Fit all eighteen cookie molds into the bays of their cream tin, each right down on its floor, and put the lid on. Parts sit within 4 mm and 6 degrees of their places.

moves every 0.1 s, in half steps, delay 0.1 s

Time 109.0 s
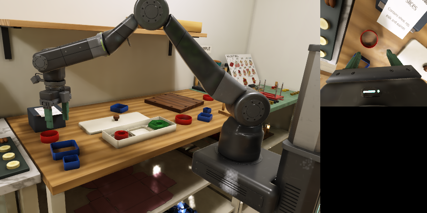C517 R409584451501600500527500596077e492485438

R480520498500506502500
R494520499
R502512498
hold
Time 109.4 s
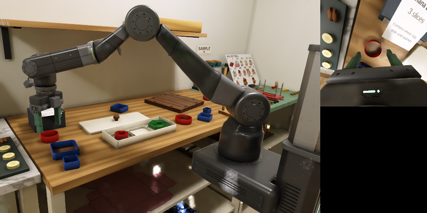C517 R403589450500600500532500595077e487492437

hold
R502498500
R502502500
R502518498
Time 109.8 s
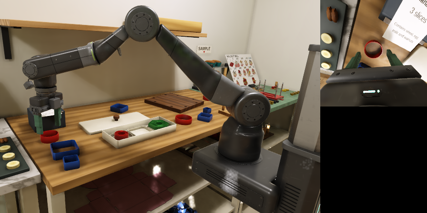C517 R403589450500600500532500595077e487492437

R504532499
R504530499
R502518498
R502506500
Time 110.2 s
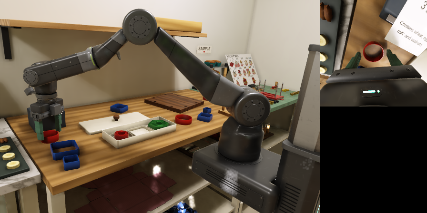C517 R403595450500600500532500595077e486495437

R502500500
hold
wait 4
R504496499
hold
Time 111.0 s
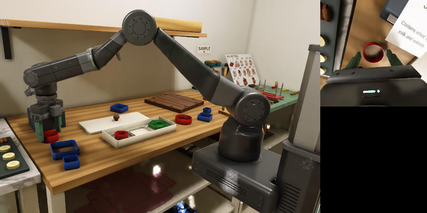C517 R403596450500600500532500595077e485495437

hold
hold
R502498500500500500481
hold
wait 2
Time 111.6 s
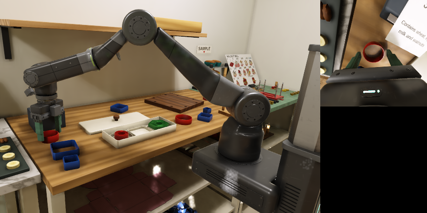C517 R404596450500600500532500595065e485495437

hold
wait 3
R504472501
R506450501
R524448503
